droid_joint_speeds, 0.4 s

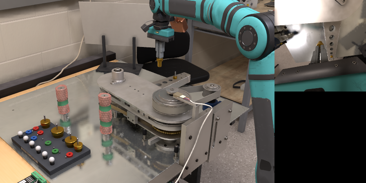R joints 78 14 82 1 85 68, 213 -726 249, 1 1 -100, 55 -83 0, 5. Base. Camera 638 534 730, -22 -87 -45, -97 25 0

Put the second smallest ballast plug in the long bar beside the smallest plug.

[0.21, 0.31, -0.42, 0.00, 0.11, -0.09, 1.00, 0.000, 0.000, 0.000]
